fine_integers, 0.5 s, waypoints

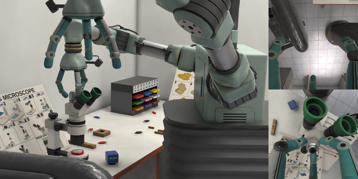R 530 -116 306, 0 0 -100, 57 82 0, 38, tips 0 -27 147, 23 13 146, -24 14 146. L 427 421 505, -1 0 -100, 0 -100 0, 142, tips 0 82 147, 71 -41 147, -71 -41 147. Base. Camera 317 1349 638, 0 -98 -21, -100 0 2
52961,-11627,30575,9356,29962,-30,3803,0,-2709,14652,2295,1326,14640,-2368,1388,14644,42651,42088,50523,-31394,-1,158,14210,0,8200,14657,7108,-4106,14653,-7106,-4105,14654,0,0,0

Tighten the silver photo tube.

52952,-11539,30660,-8088,30343,-48,3737,0,-2648,14647,2361,1345,14640,-2341,1381,14644,42620,42078,50545,-31415,4,30,14210,0,8202,14656,7109,-4106,14653,-7108,-4106,14653,47,-29,4
